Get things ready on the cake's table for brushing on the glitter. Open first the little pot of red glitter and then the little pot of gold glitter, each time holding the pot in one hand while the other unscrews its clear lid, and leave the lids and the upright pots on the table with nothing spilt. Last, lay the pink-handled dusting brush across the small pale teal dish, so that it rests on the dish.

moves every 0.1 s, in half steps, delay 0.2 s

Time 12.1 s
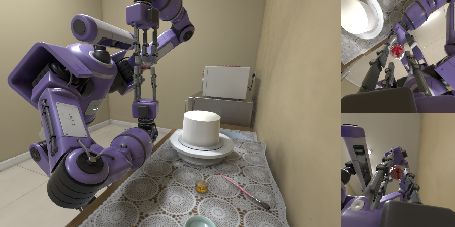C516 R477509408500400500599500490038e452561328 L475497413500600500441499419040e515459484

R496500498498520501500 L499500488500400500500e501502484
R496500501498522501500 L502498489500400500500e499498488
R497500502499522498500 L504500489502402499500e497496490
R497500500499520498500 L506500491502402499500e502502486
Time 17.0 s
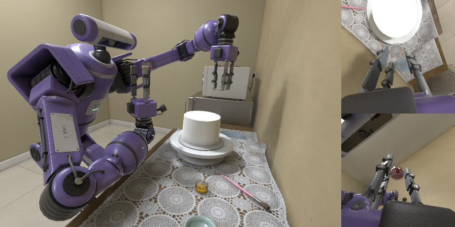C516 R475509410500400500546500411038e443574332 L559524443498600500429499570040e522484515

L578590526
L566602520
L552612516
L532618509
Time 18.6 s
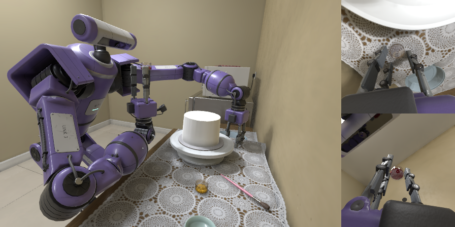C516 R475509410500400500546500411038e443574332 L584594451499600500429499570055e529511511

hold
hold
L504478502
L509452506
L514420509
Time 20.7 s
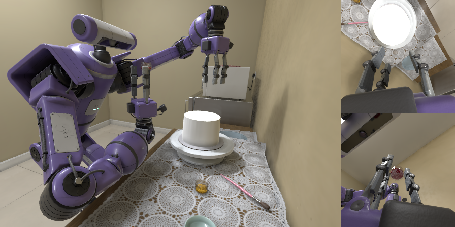C516 R475509410500400500546500411038e443574332 L543513437501600500440501580062e520479514

L404434463500508503500
L403434461500508503500e486452458
L400436461501508502500e482448453
L396444459501508502500e482452451
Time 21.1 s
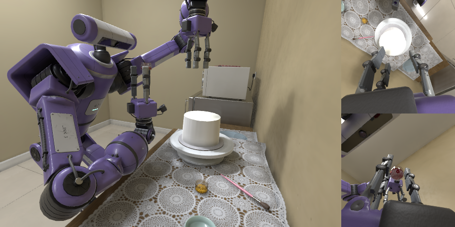C516 R475509410500400500546500411038e443574332 L522498429501600499445501584062e519471508

L392456457500510503500
L389474456500508503500
L389494456498508501500
L411522465
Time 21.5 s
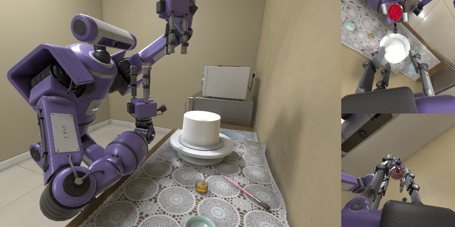C516 R475509410500400500546500411038e443574332 L498487420501600500451500587062e514460497

L436546476500504503500
L469552489
L492546496500502503465
L500526497
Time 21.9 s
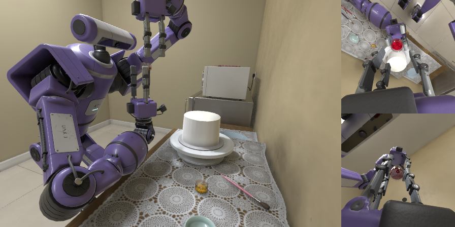C516 R474509410500400500546500411038e443574332 L481492413501600500454501589062e512455488

hold
hold
hold
L500502500
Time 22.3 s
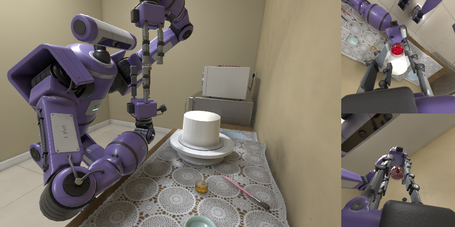C516 R475509410500400500546500411038e443574332 L480497413500600500455500589043e514457487

hold
L500500500500500500492
L500500500
hold
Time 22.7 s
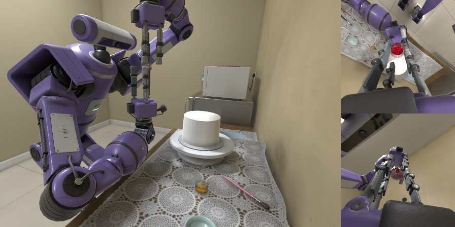C516 R475509410500400500546500411038e443574332 L480497413500600500454500589034e514457488

hold
hold
hold
R500500500500498500524
hold
hold
R500500500500500500500
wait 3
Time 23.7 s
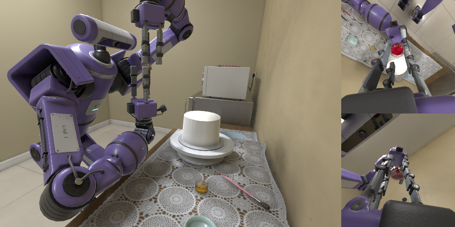C516 R475509410500400500546500411038e443574332 L480497413500600500454500589034e514457488

hold
hold
hold
L500488500
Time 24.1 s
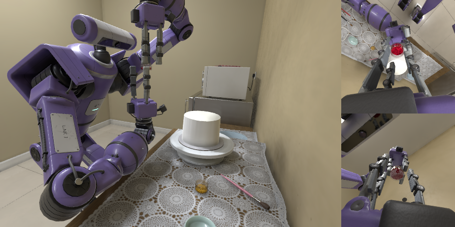C516 R475509410500400500546500411063e443574332 L480497413500600500455500589034e514457488

L500466500
L518454511500494500500e487486512
L553458530502488499500e495498536
R500494503493496500500 L584478547500484500500e507518552
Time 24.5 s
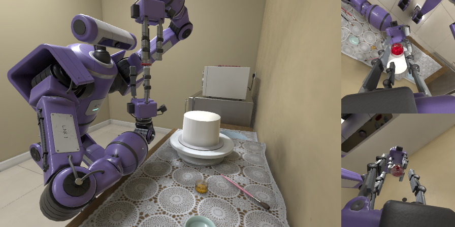C516 R475509410500400500546500411062e443574332 L481492413500600500454500589034e513456487

R498488504482492499500 L600506555500484500500e514532565
R492482506466484498500 L598528556502482499500
R485474507448474497500 L592542555502480499500
R483470511433470501500e459340406 L591552554502478499500
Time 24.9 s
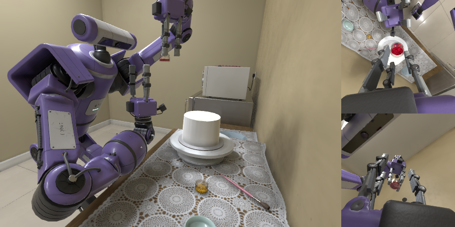C516 R474507410499401510551491414062e442570328 L500490424499600500444500583034e514459498

R484472515424468505500 L588558553502478499500
R486486518420468511500 L587562555500480497500
R489502516421472515500 L586564553499482498500
R496520511419476519500 L586564553500482500500
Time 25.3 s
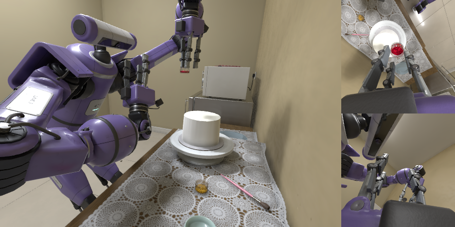C516 R470501413493419559569454444062e432538309 L520501436499600500431499572034e516469512

R504536502419480522500 L587564552502480499500e493532543
R513550490418484525500 L587564552500480497500e492528539
R518560481417490526500 L586562553500480497500e494528532
R529572468416496529500 L587564552500480497500
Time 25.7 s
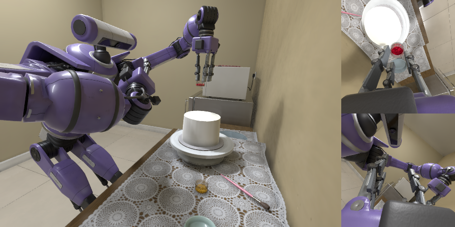C516 R470507415488468594583445491062e416509304 L539516448499600500421499561034e515478523

R539580455416502529500 L586568550500480497500
R551586441417508526500 L582572545499480498500
R561588431417514526500e539474508 L576580543499478498500
R572588423419520522500e551472511 L565592536500480497500
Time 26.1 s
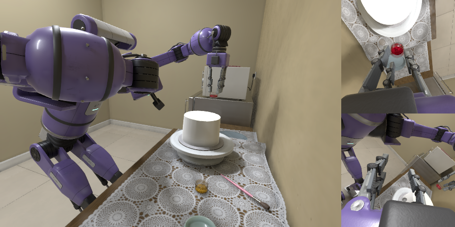C516 R477524406488528595593469521062e412499305 L558530460499600500412499548034e515485529

R580588417421524518500e565474516 L551604524500486497500
R585584413424526515500e579480521 L532612509500492497500
R590580414428526512500e585480526 L512616496499494498500
R595576417432526506500 L493616485499496498500
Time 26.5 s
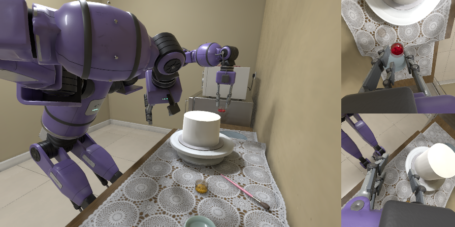C516 R494543388493576564599497515062e422493308 L571552467499600501407499536034e516491531

R599572419434526502500 L484614479
R594574429442526499500 L483600478499498498500e515526486
R579580442450522498500 L487580482e510518490
R553578460463516498500 L492558489e508514491
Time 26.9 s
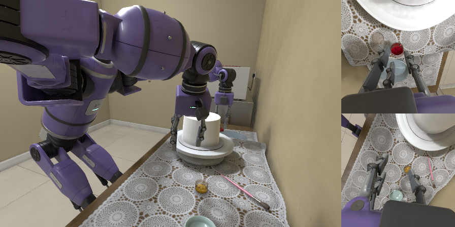C516 R516559369498598521600504494062e442490314 L570577464500600501406500534034e519499529

R524566482 L495540494
R505546496 L496524498500500500528
R498522501
hold
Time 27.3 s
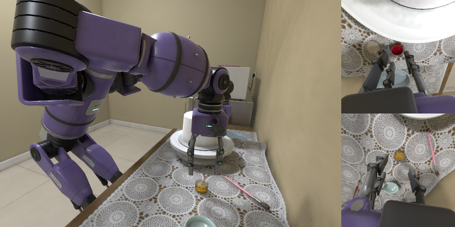C516 R526574361500600500599500483062e455492321 L568589462500600500406500533034e521502527

R498502504
hold
hold
hold
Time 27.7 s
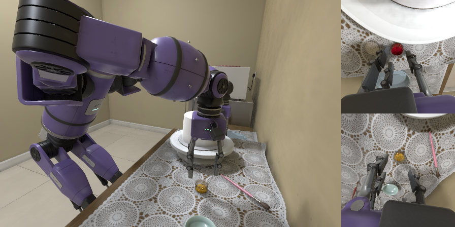C516 R526576362500600500599500484062e455494321 L568590462500600500406500533051e521502527

hold
hold
hold
R502518499 L500482500
R502536499 L501462502
